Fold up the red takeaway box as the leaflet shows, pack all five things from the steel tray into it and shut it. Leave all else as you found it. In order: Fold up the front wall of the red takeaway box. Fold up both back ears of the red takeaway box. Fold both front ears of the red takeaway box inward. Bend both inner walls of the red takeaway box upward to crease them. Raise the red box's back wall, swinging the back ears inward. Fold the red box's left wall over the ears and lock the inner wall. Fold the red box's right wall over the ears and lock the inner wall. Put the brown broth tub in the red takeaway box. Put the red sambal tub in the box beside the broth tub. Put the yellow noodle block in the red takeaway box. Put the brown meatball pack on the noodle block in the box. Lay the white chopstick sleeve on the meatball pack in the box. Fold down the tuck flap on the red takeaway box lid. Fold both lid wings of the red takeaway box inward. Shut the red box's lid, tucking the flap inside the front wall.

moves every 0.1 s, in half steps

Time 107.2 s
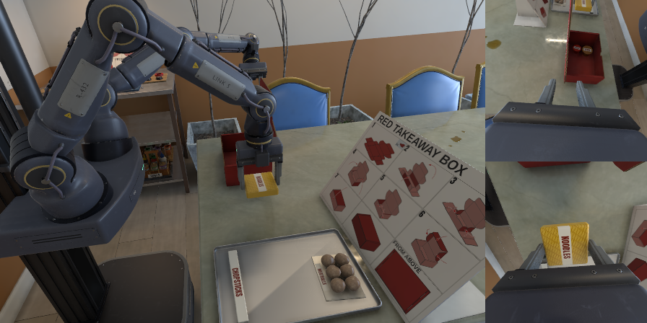C532 R506615407500600500599500514085e448508382 L509592524508569428401498488040e440538523

R478492620e498506564
R479496618e499512566
R479496621503502501500e500518570
R480498620e500524570
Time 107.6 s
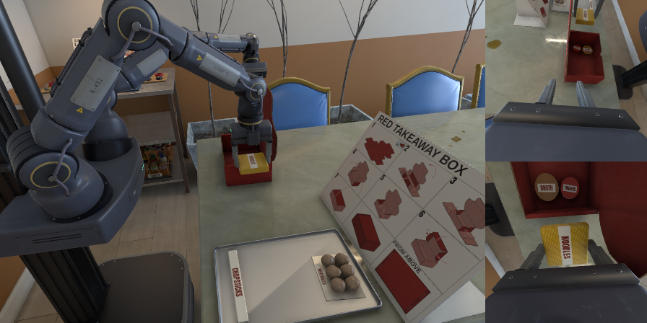C532 R502614434500600501599500513085e447510397 L509592524508569428401498488040e440538523

R480500623
R480500620500500500500
R482498619
R481498617
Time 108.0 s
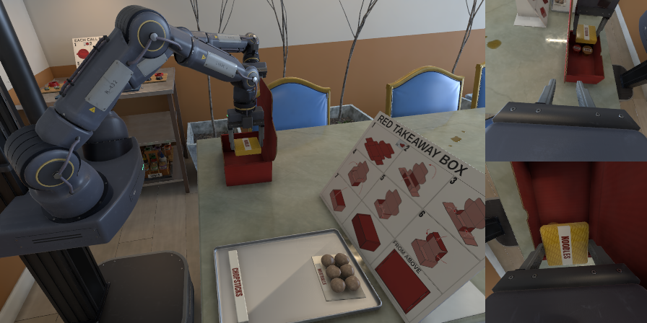C532 R498614461499600500599501514085e446517413 L509592524508569428401499488040e440538523

R481500617502502499500
R484500611
R489498566
R495498521
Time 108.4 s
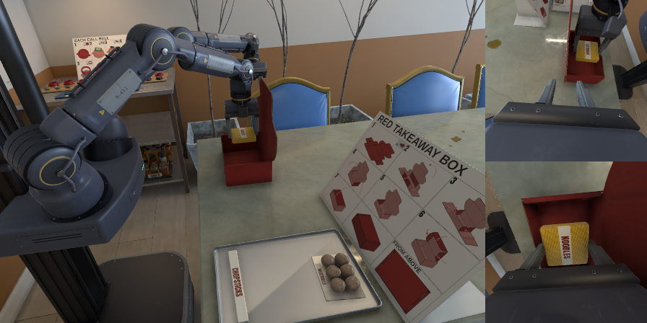C532 R495614480500600500599500512085e445527426 L509592524508569428401498488040e440538523

hold
hold
hold
hold
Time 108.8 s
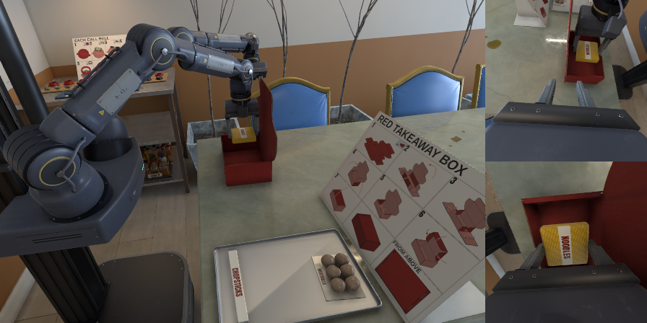C532 R495614480500600501599500513085e445527426 L509592524508569428401498488040e440538523

R498534497
R498570497
R498586497
R499580498
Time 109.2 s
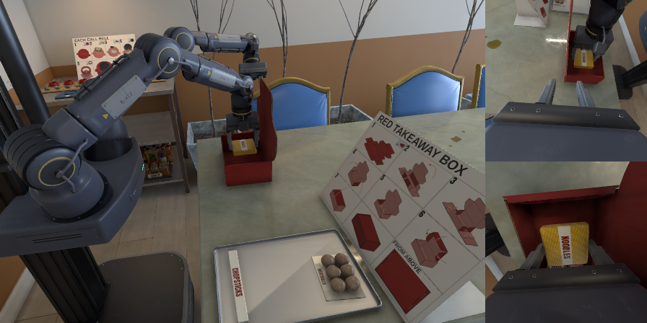C532 R495629480500600500599500513085e447533428 L509592524508569428401498488040e440538523

R499568496
R498554497500500500511
R499530498
hold
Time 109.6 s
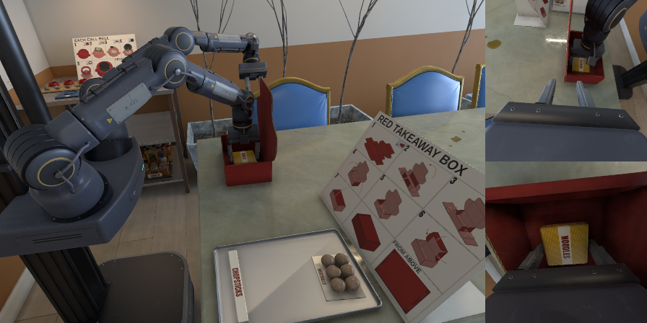C532 R495639480500600500599500513095e449539430 L509592524508569428401498488040e440538523

hold
hold
hold
R499444498
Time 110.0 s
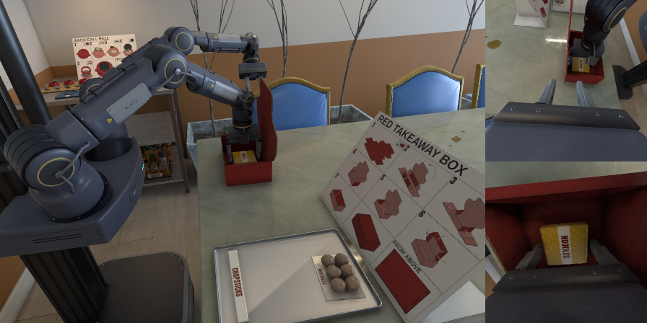C532 R495638479499600500599501513096e449539430 L509592524508569428401498488040e440538523

R499390496500500500484
R499370488e475434478
R500386471
R508430429500502500500
